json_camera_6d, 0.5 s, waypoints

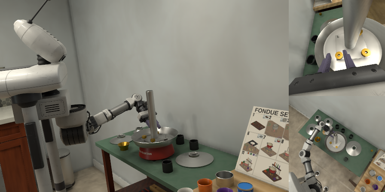R 67 189 1715, 53 73 -44, -78 21 -59, 38. Base. Camera 652, -11 -98 -19
{"arm": {"position": [0.067, 0.189, 1.715], "rotation": [0.336, -0.653, -0.679, -0.778, 0.213, -0.591], "gripper": 0.038}, "base": [0.000, 0.000, 0.000]}

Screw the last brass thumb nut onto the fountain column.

{"arm": {"position": [0.225, 0.146, 1.689], "rotation": [0.336, -0.653, -0.679, -0.779, 0.213, -0.590], "gripper": 0.038}, "base": [0.000, 0.000, 0.001]}
